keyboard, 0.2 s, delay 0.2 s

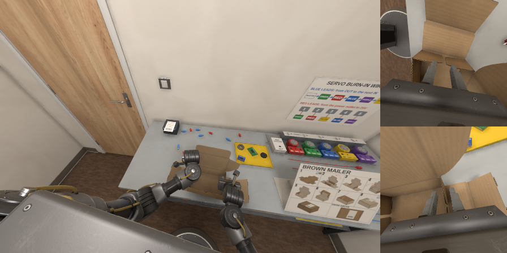R 216 758 304, 15 74 65, 97 0 -23, 30. L 8 762 331, 0 100 0, 23 0 97, 33. Base. Camera 1641, 0 71 70, 100 0 0

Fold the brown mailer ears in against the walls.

R> d31 f2 s12 k1 q2 j1 x14
